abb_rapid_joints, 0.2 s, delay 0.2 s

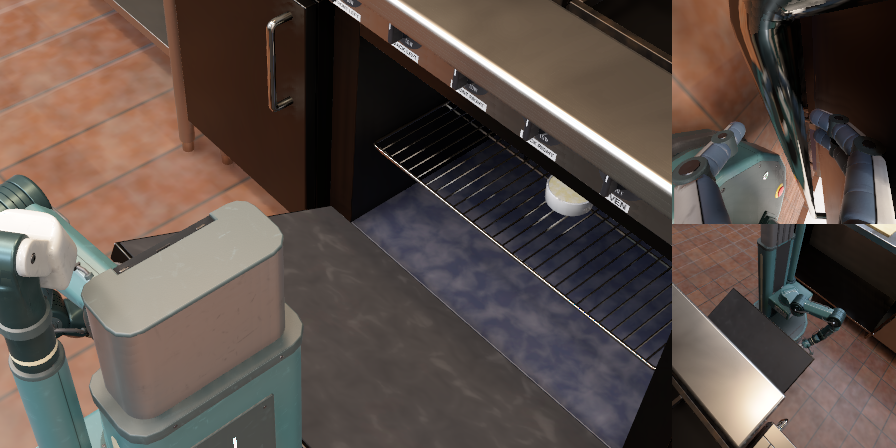R joints 23 -35 69 122 118 -54 8, 331 -192 350, -34 -80 -50, -14 -48 86, 57, tips 0 -41 123, 10 28 124, -10 32 123. Torso joints 223. Camera -682 328 1807, 51 -45 -73, -64 -77 2
MoveAbsJ [23.4,-34.9,69.1,121.7,118.2,-54.3,8.1], vmax, fine, tool0;
g_MoveTo 56.7;
Set_thumb [0.0,-41.0,122.7];
Set_index [9.7,28.0,123.7];
Set_middle [-9.7,32.2,123.5];
Set_torso [223.0];

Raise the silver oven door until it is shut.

MoveAbsJ [28.2,-32.3,47.7,135.2,114.0,-57.4,-0.4], vmax, fine, tool0;
g_MoveTo 41.4;
Set_thumb [0.0,-30.9,122.1];
Set_index [9.7,27.6,122.6];
Set_middle [-9.7,27.4,122.4];
